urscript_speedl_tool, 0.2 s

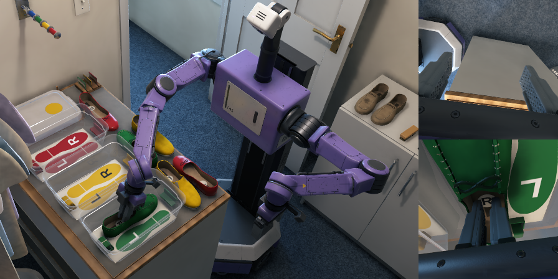R -149 1348 897, -24 94 -24, 71 0 -71, 12. L 319 1224 809, 0 100 0, -71 0 -70, 94. Base. Camera 2204, 8 72 69, 99 -11 0

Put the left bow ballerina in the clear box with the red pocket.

speedl(in_tool([-0.039, 0.001, -0.114, -0.01, 0.02, -0.03]), a=5) # right
rq_move(222) # right
speedl(in_tool([0.000, 0.000, 0.000, 0.00, 0.00, 0.00]), a=5) # left
rq_move(0) # left
set_base([0.000, 0.000, 0.00])
